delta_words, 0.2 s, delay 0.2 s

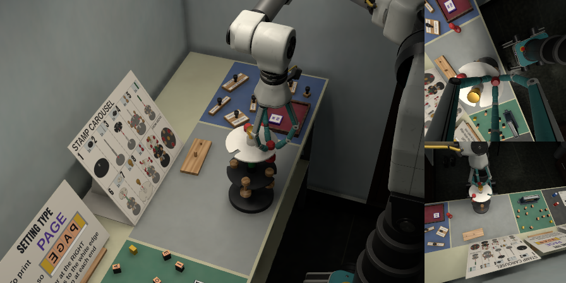R 104 919 924, 0 100 0, 25 0 -97, 21, tips 0 -16 199, 15 9 199, -15 8 199. Base. Camera 1140, -3 70 71, 100 4 0

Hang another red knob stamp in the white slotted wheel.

R up 8 open 14t500492500i507504500m493504500 B500500500
